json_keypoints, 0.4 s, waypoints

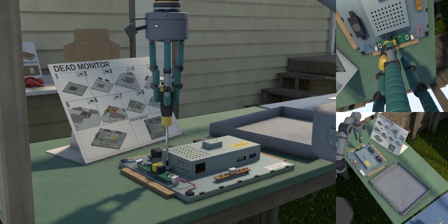R 536 190 201, 0 0 -100, -90 -44 -1, 37. Base. Camera -252 756 362, 79 -57 -20, -59 -81 0
{"arm": {"points": [535.4, 189.8, 320.7, 561.8, 202.7, 200.8, 510.3, 177.4, 200.5]}, "base": [0.0, 0.0, 0.000]}

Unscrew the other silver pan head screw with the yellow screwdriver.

{"arm": {"points": [535.2, 186.9, 317.7, 538.9, 211.3, 197.8, 531.8, 163.5, 197.6]}}
